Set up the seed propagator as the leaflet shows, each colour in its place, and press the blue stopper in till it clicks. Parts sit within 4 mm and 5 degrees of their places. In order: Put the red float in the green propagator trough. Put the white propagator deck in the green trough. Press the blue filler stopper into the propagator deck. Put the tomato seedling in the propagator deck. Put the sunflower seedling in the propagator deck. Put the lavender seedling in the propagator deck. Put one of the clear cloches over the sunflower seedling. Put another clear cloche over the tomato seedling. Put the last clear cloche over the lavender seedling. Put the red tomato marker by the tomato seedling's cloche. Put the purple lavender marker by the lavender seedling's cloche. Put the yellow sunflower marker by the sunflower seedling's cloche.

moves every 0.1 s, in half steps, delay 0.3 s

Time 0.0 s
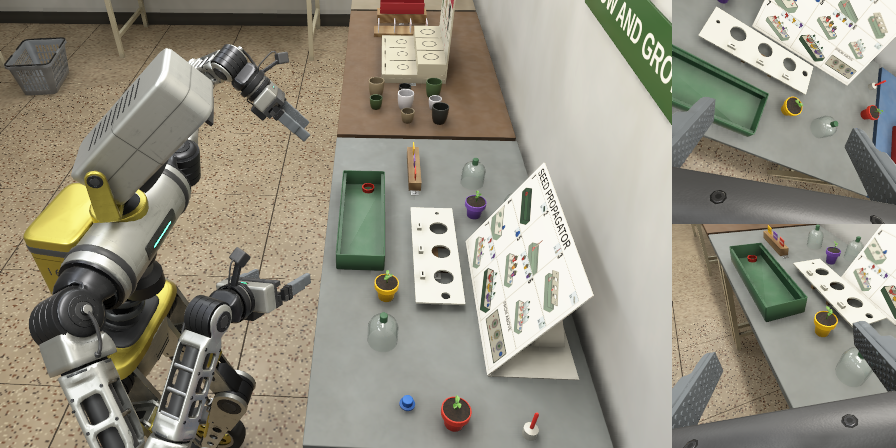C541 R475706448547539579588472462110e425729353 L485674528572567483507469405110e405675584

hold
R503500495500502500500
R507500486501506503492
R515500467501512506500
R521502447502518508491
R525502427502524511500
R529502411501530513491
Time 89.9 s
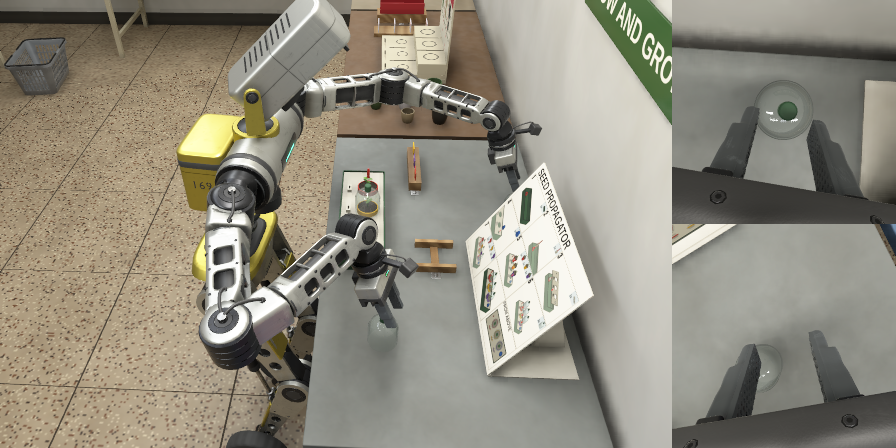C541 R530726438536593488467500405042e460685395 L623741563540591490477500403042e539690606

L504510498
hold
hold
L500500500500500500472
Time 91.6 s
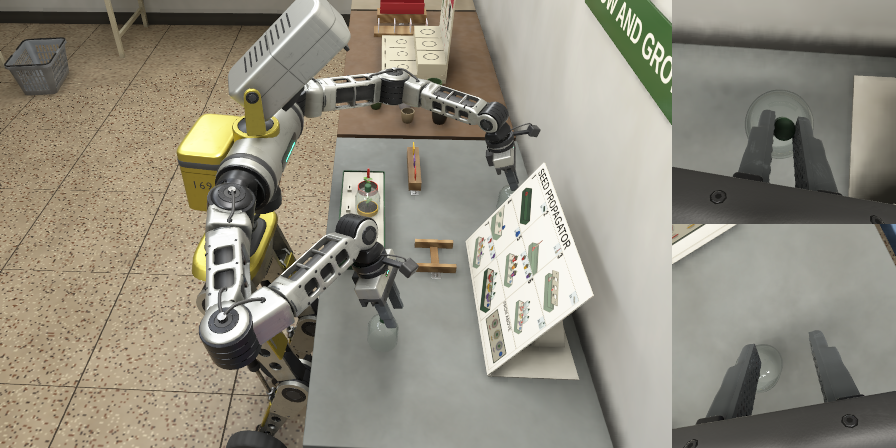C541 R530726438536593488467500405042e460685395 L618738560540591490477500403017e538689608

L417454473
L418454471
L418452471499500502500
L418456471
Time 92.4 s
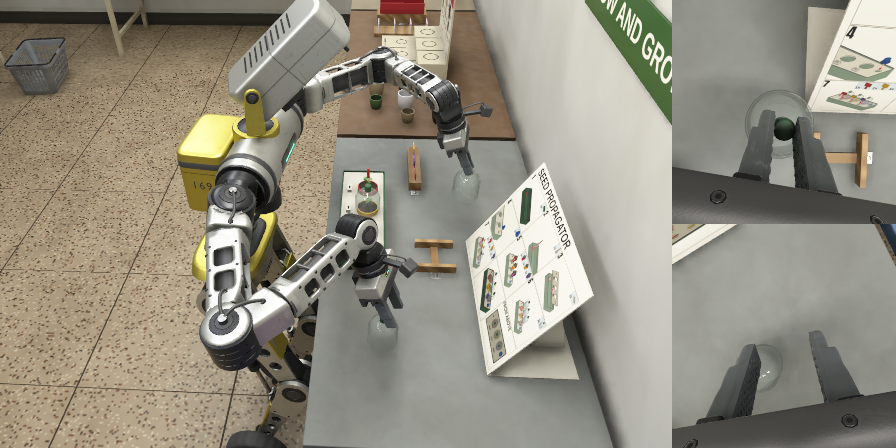C541 R530726438536593488467500405042e460686395 L583717549540591490477500403017e532679619

L480488491
L491494496
hold
hold
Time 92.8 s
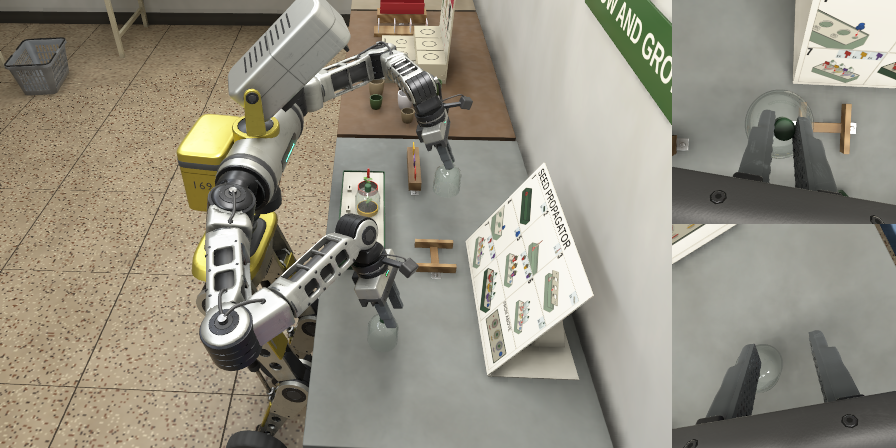C541 R530726438536593488467500405042e460686395 L571710545540591490477500403017e532676619

hold
B496500504
B485500515
B469499531
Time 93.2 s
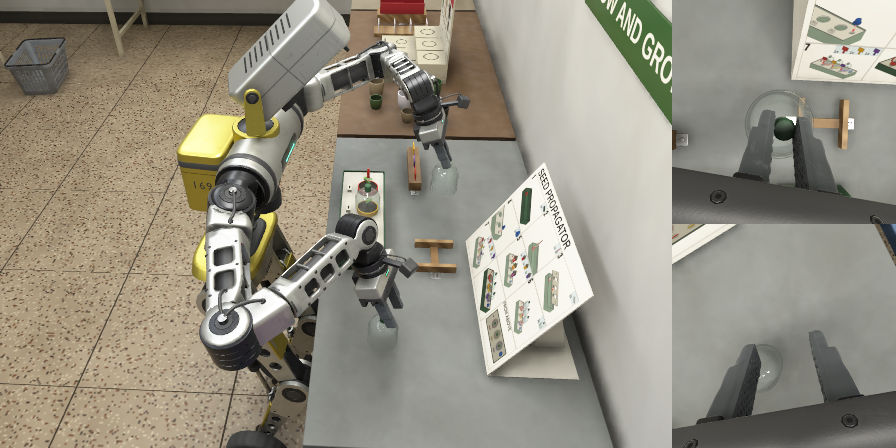C541 R530726438536593488467500405042e460686395 L570709545540591490477499403017e532676619

B456498544
R496498502 L493496503 B448498553
B446498555
R502500501 B449497552
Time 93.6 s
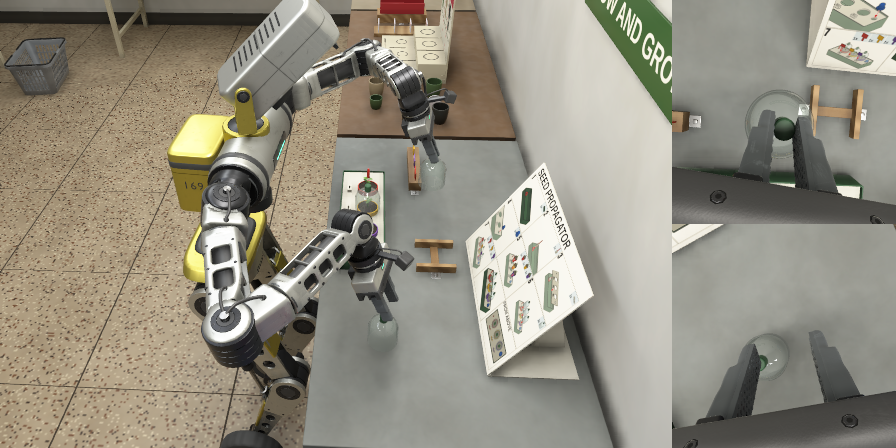C541 R527726445536593490473500404042e459686397 L560710554540591493483499401017e522676623

B457498543
B471499530
B487500514
R504502498 L507504497
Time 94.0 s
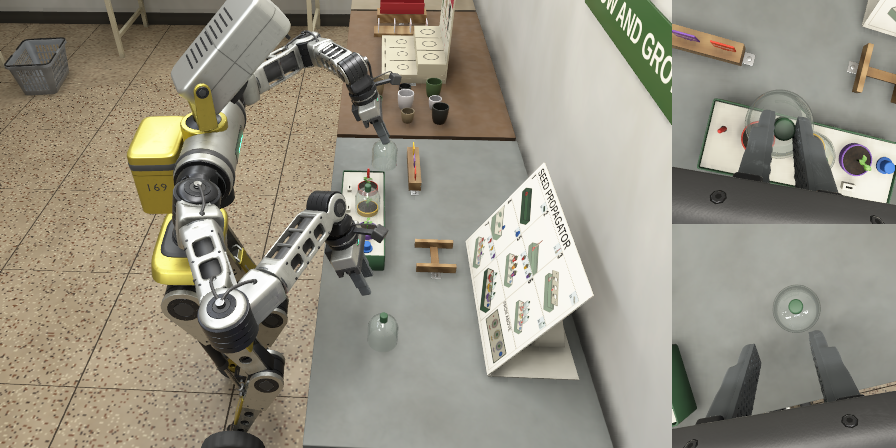C541 R516726462538593496489500401042e458686403 L530709574541591499499499400017e482676637

R502502497
hold
hold
hold
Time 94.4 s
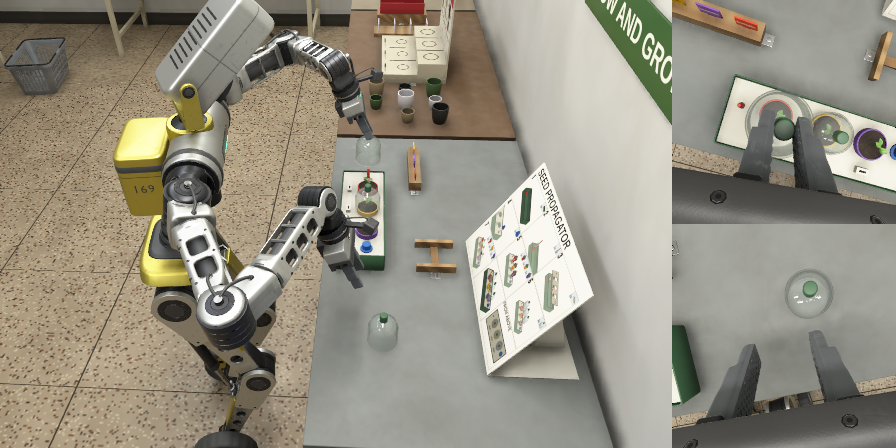C541 R514726465538593497493500400042e456686405 L523710578541591501503499400017e468676640

hold
L500510500
L498524499
L499542497
L499552497
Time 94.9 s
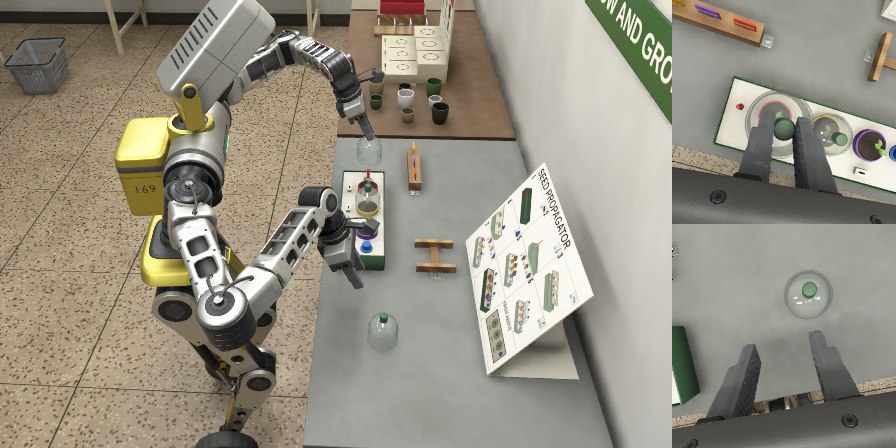C541 R514726465538593497493500400042e456686405 L524710578541591501503499400017e468676640

L498546499500502500500
L498530499
L498516499
hold
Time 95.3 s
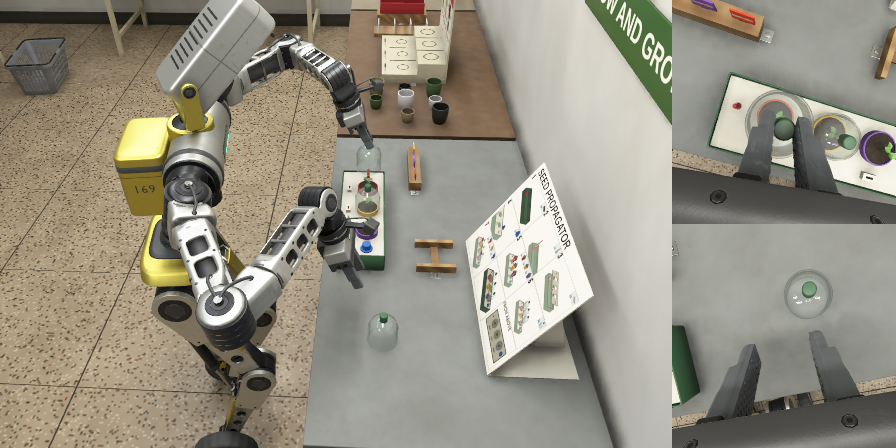C541 R513726465538593497493500400042e456686405 L523718577541591501503500400017e468680640

hold
hold
L501508498
L501518498499500502500
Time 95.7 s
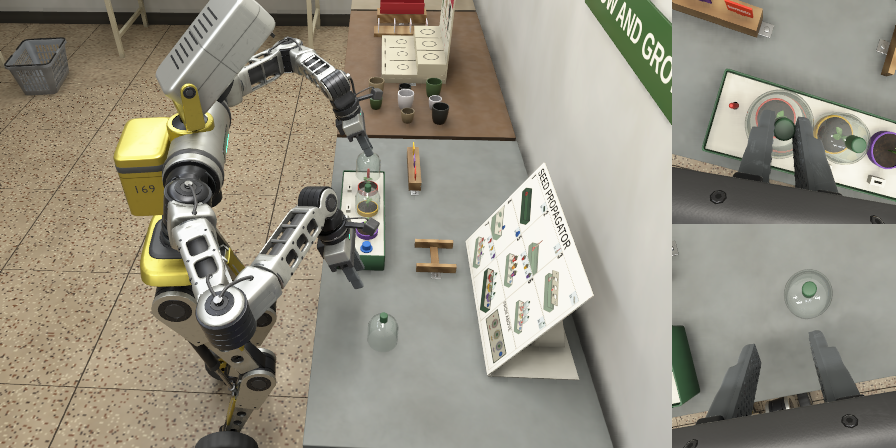C541 R513726465538593497493500400042e456686405 L523722577541591500502499400017e468682641

L501534498
L500542500
L500540500
L500530500
L500524500
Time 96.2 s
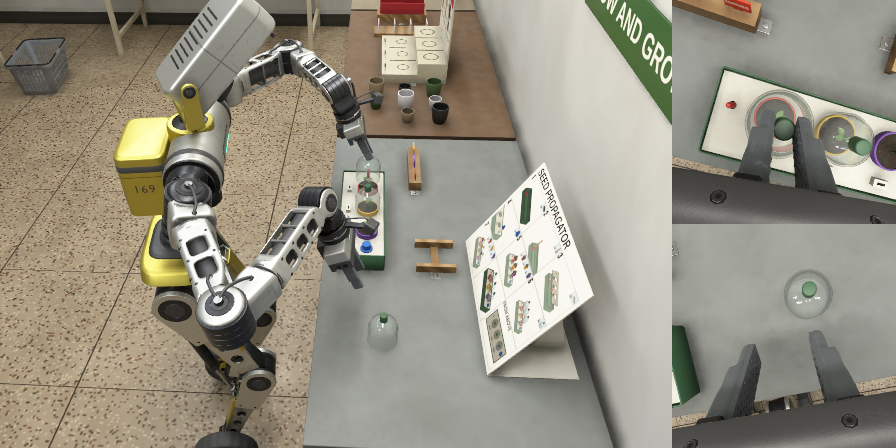C541 R513726465538593497493500400042e456686405 L523726577540592500502499400017e468683641

L500518500
L500510500
hold
hold
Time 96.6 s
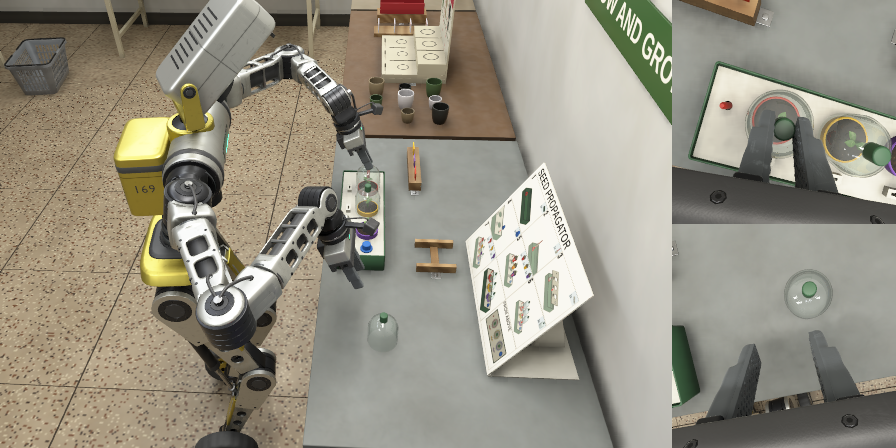C541 R513726465538593497493500400042e456686405 L523733577540592500502499400017e467687641

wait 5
L500500500500500500515
hold
hold
hold
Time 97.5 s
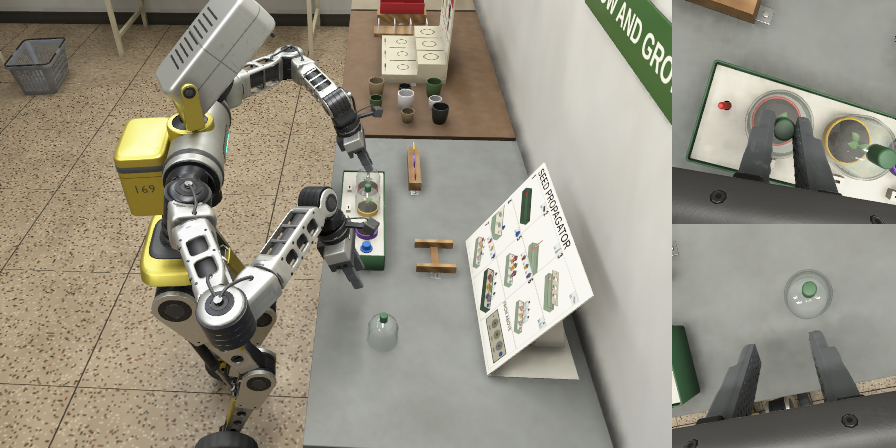C541 R513726465538593497493500400042e456686405 L523735577540592500502499400017e467687641

R502502497 L500494500
R508506491500498500500 L496486499
R517516482501494503500 L489470502
R527526470501490503500 L485452504
R533532465501488503500 L495450511500500500505
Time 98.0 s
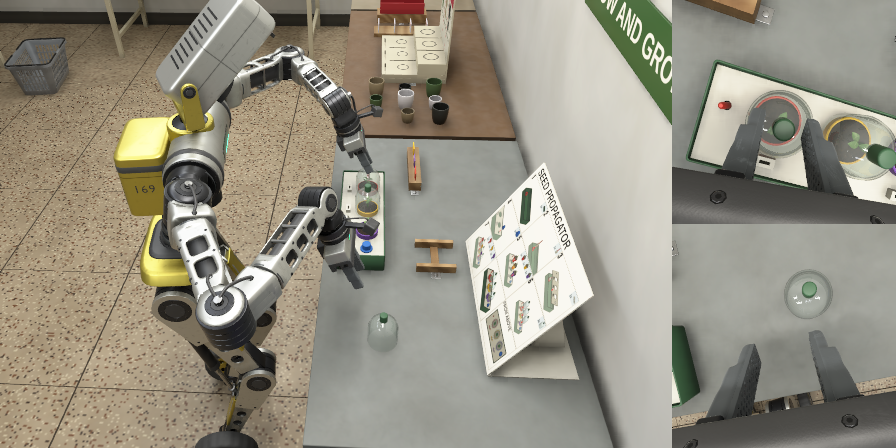C541 R514726465538593497493500400042e456686405 L523734577540592500502499400032e467687641

R535538466499488504500 L513464521
R529536474 L538488530499498502506
R519528486500496500500 L560518536501496503500
R509516494 L571540538501496503506e511508491
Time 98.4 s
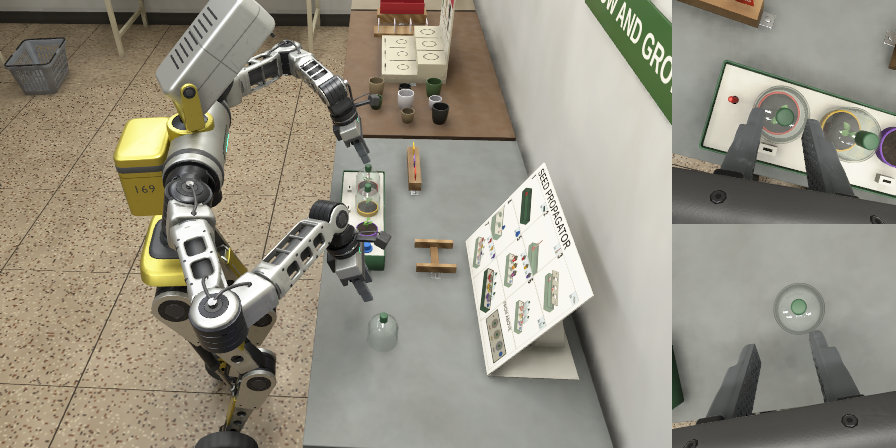C541 R519731459536593500500500400042e453687404 L521726578540591500502499400037e466684642

L577550540501496503500
L575548539502496501504
L565544532
L549532523
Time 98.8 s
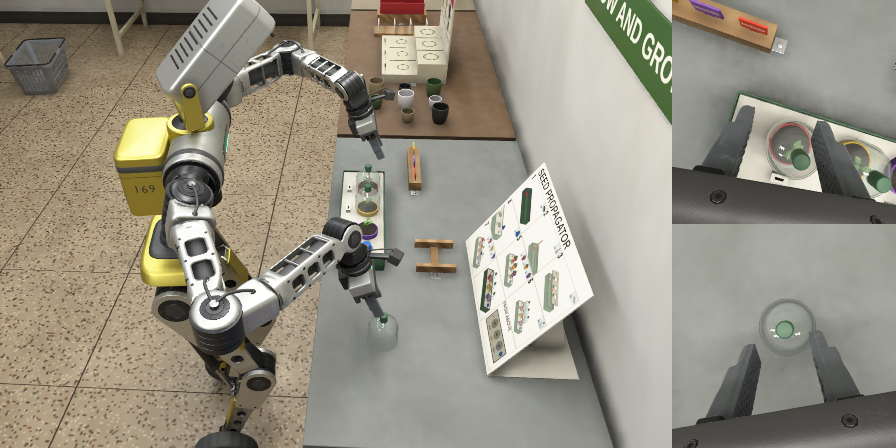C541 R523737455535594501504500400042e453688404 L533728585538592501504499400049e467684641

L530522516500498500500
L516512508
L508504503
hold
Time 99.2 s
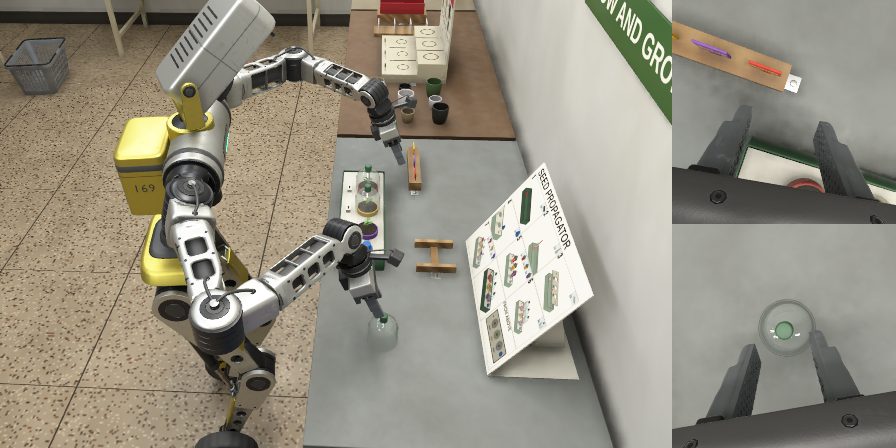C541 R523738455535594501504500400042e453687404 L547737592537593502506499400053e471687637

hold
hold
R504506501
R506514502
R509526501
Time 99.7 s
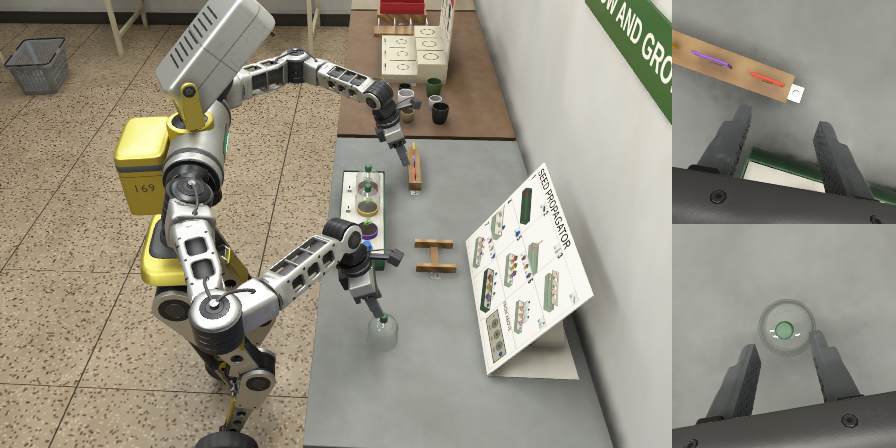C541 R523737455535594501504500400042e453687404 L549738593537593502507499400053e472688636

R512534501
R512532501
R510526499
R507520500
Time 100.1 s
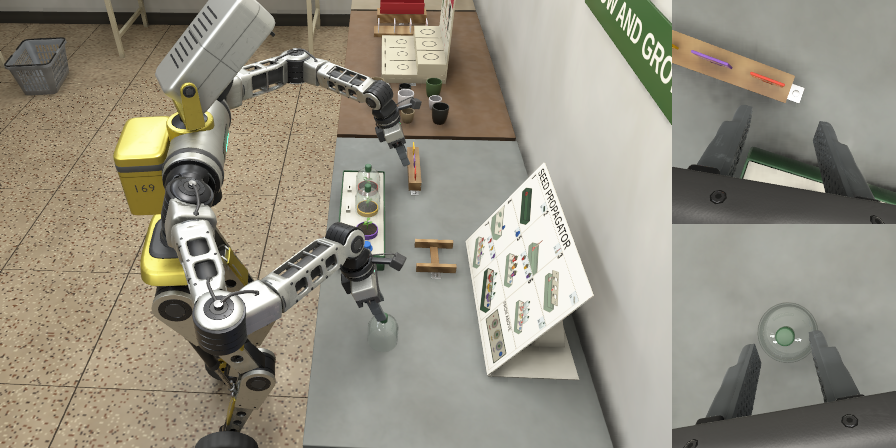C541 R525743455535594501504500400042e454689404 L549738593537593502507499400053e472688636

R506514499
R503508499
hold
hold
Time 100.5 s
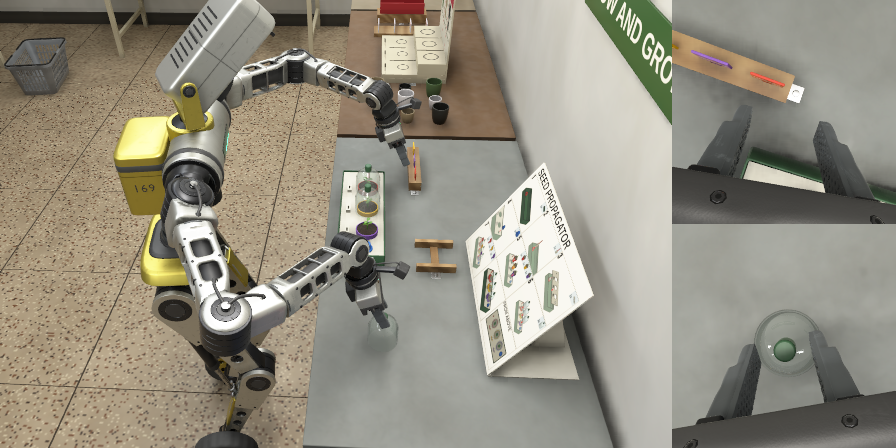C541 R527747455535594501504500400042e455690405 L549738593537593502507499400053e472688636

R500500500500502500471
hold
hold
hold
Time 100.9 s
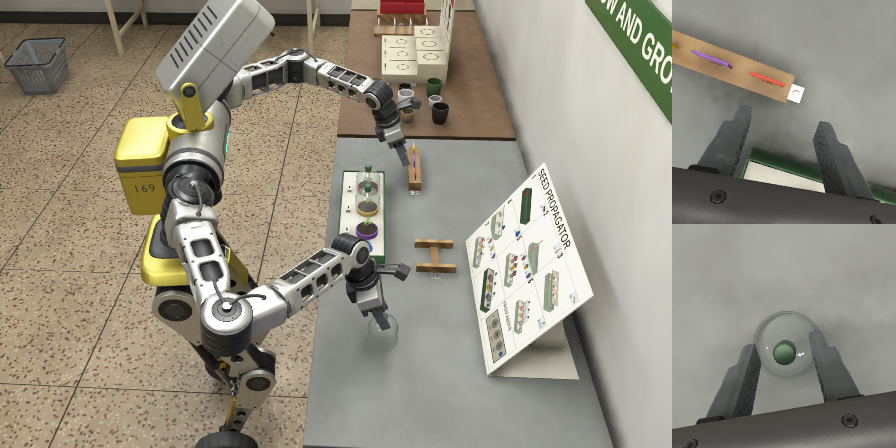C541 R527748455535594501503500400042e456691405 L549738593537593502507499400053e472688636

R500498500
R501490503
R500478507
R498464521500498500500
R496454538500496500500
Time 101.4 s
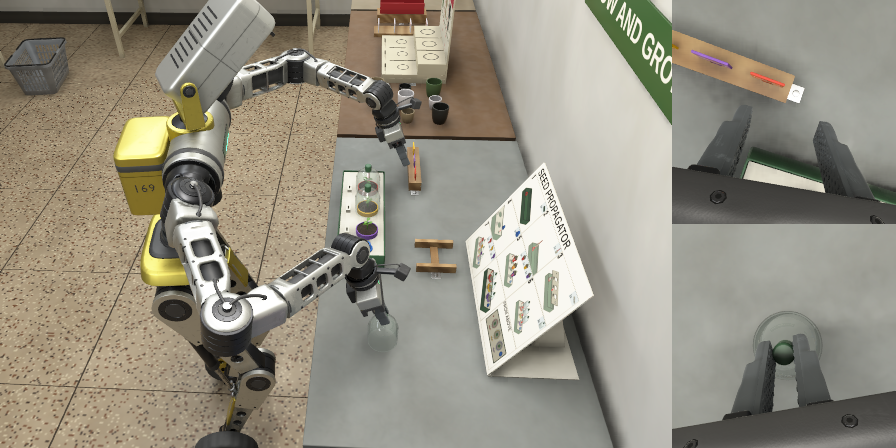C541 R527747455535594501503500400017e456691405 L549738593537593502507499400053e472688636

R495450562500492500500
R491450581499488502500
R491456593499486502500
R492462598500486500500e568500546
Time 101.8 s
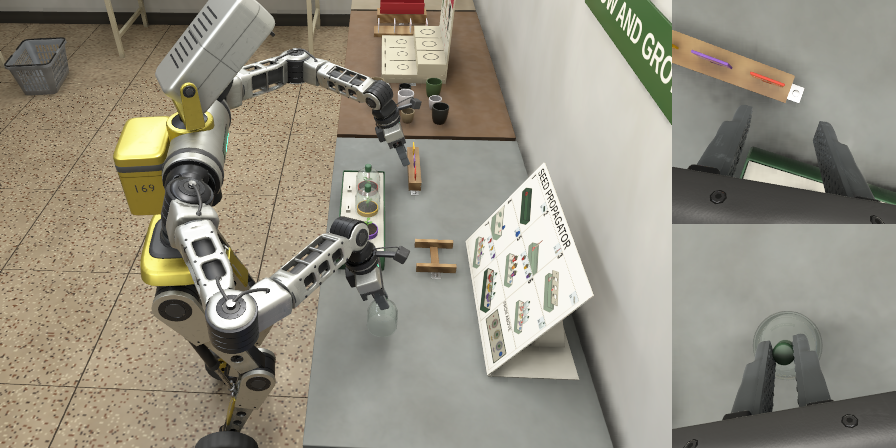C541 R527739461535594502505500400017e458690406 L549738593537593502507500400053e472688636

R492468598500488500500e569492551
R491470600500488500500e567494557
R491470600500486500500
R491470600500486500500
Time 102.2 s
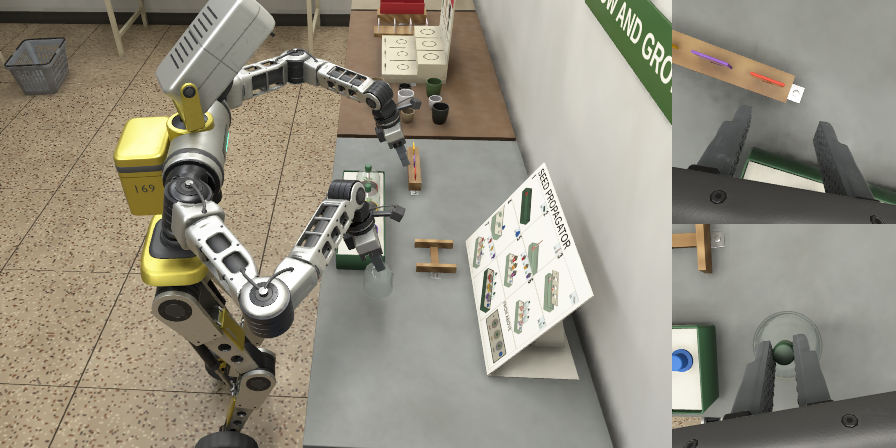C541 R525730482534594505515500401017e472691414 L549738593537593502507500400053e472688636

R489472599502488501500
R491472600502488501500
R491474600501486498500
R490482597501486498500
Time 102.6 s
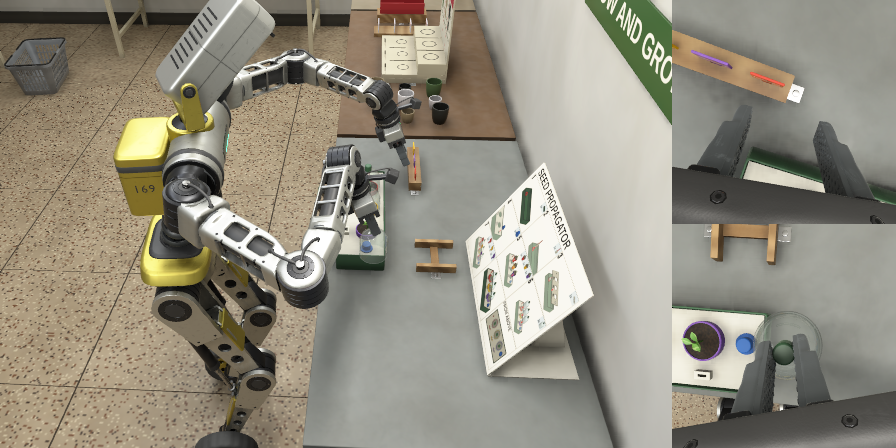C541 R523723504533594508525499403017e487689429 L549738593537593502507500400053e472688636

R491496585500488500500
R493508568500490500500
R498516539
R499520516
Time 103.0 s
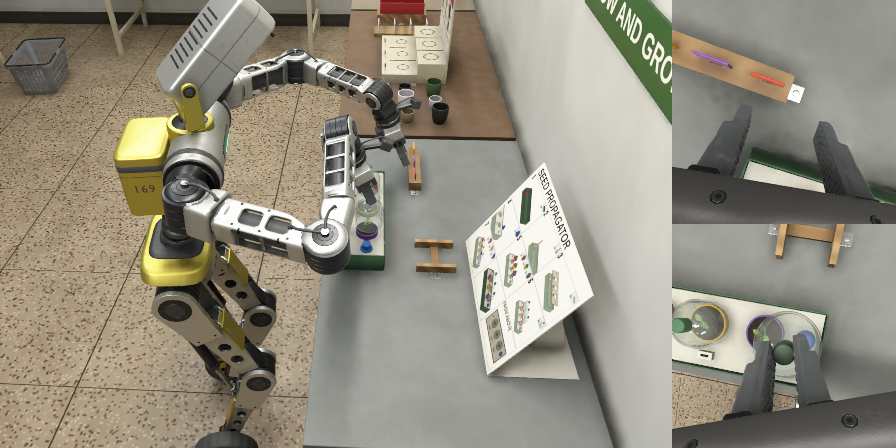C541 R521719525532594511534500406017e497686447 L549738593537593502507500400053e472688636

hold
hold
hold
hold
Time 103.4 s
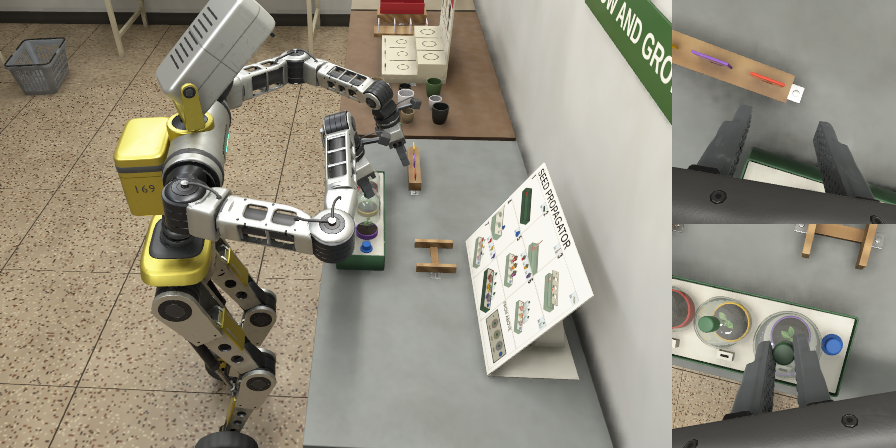C541 R521722533532594512537500407017e499687456 L549738593537593502507500400053e472688636

hold
R501500498
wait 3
R500510500
R502520501502500501500
R502534501
R501542498
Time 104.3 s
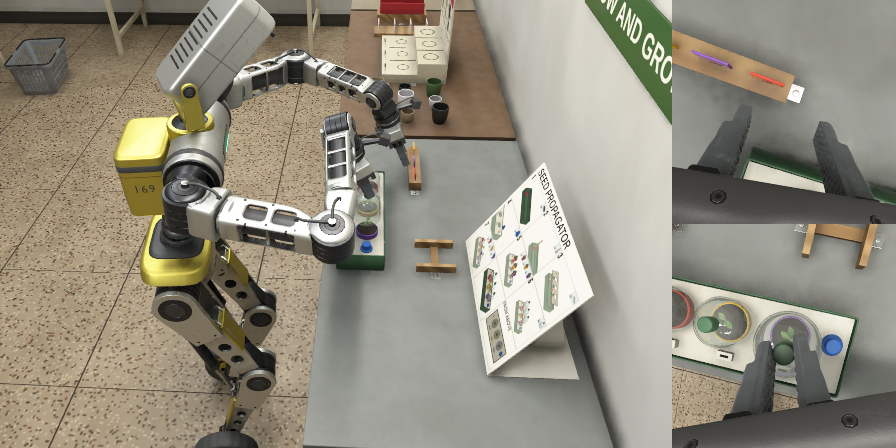C541 R521722532532594513537500407017e499688455 L549738593537593502507499400053e472688637

R498540499
R500530500
R500524500
R500518500
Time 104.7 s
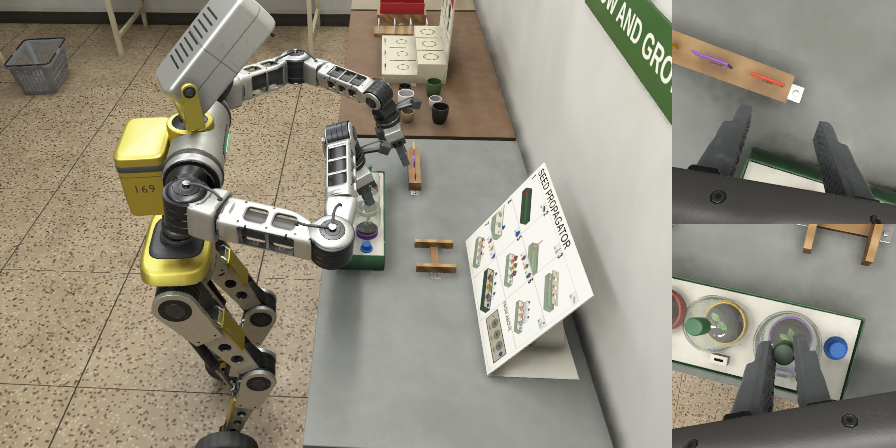C541 R521729532532594513537501407017e499691455 L549738593537593502507499400053e472688637

hold
hold
R500500500
hold
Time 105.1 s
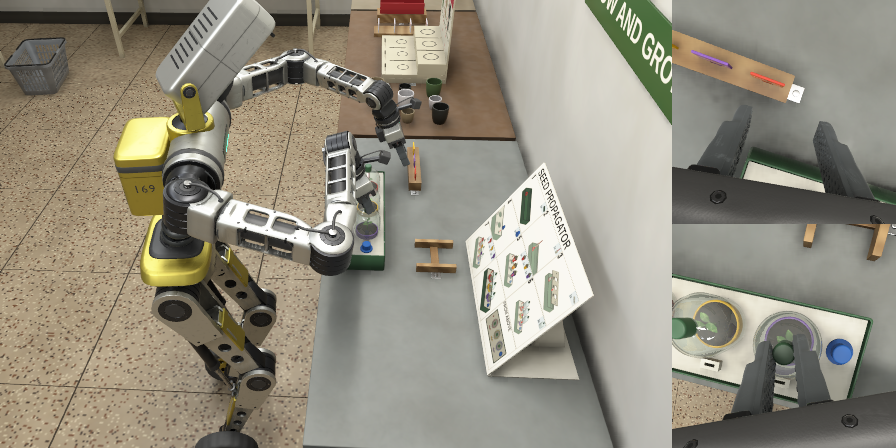C541 R521735532532594513537501407017e498695454 L549738593537593502507499400053e472688637

R500500500500500500515
hold
hold
hold
L500502500
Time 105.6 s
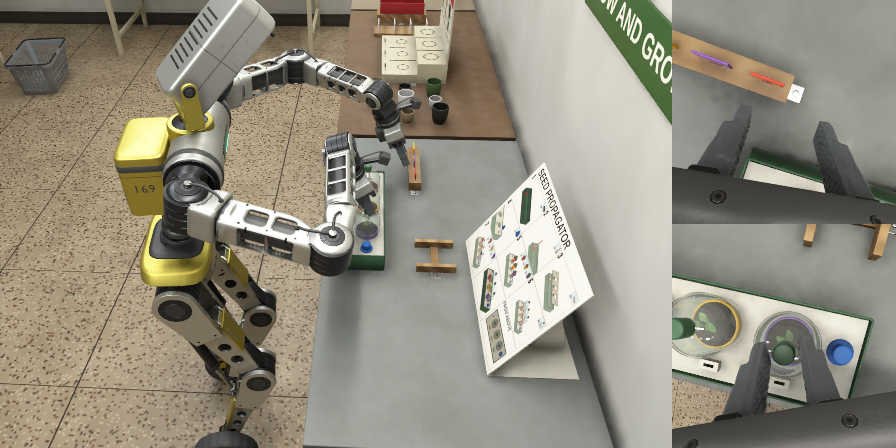C541 R521735532532594513537501407032e498695454 L549738593537593502507499400053e472688637

R497492498 L504508505500504500500
R493480496 L511516512500508500500
R491460489 L522526522500512500500
R492446480 L527534528500516500500
R504444462500504500500 L523530523500514500500
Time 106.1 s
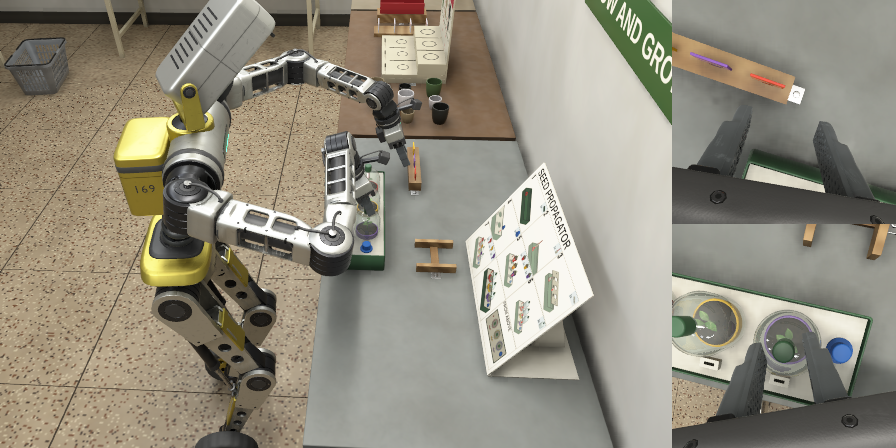C541 R521734532532594513537501407032e498694454 L550739594538593501505499400053e472689637

R518452445501508498500 L514520514501510498500
R538474429499512497500 L508510506
R555498421499514497500
R565514421501514498500e473498443
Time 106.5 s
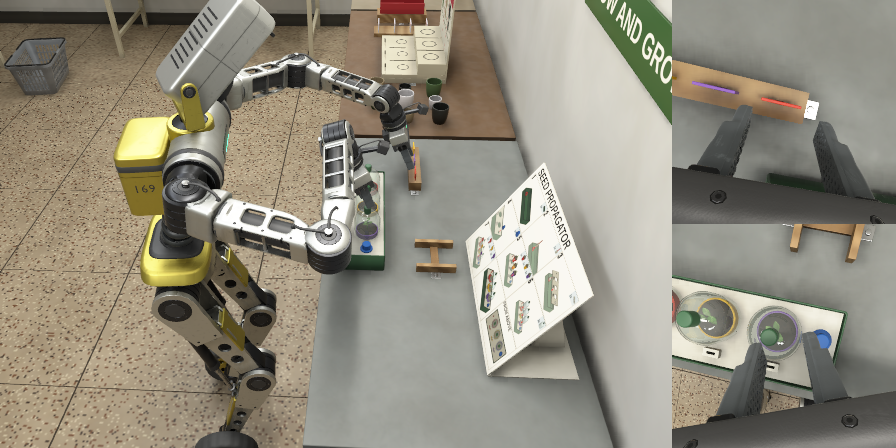C541 R520722526532594513535501406032e498689450 L555746599537593498495499400053e472691636

R563522424499514497500e472504448
R555520436499512497500
R545518448499510497500
R532512464
